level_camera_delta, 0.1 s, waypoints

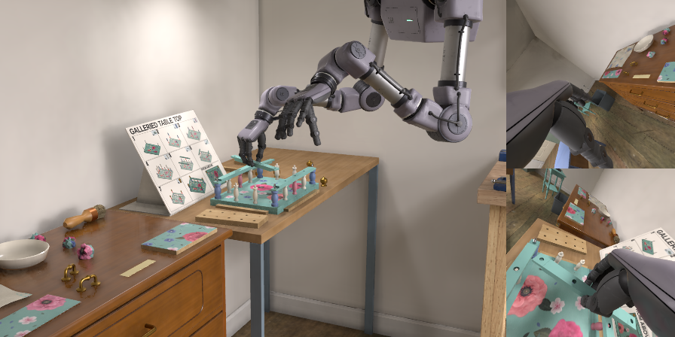R -2 475 2114, 1 100 1, -75 2 -66, 14, tips 15 31 124, 22 60 125, 5 60 125, -12 41 58, -27 37 54. L 107 288 1540, -4 93 -35, 77 26 59, 96, tips 15 12 123, 26 -105 124, 5 -106 125, -16 -106 122, -40 -102 103. Base. Camera 604, 0 23 97, 100 1 0

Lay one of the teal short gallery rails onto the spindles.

R479509419500469500486t504530488i499482493m500487494r500500500l500501499 L500500500 B500501500
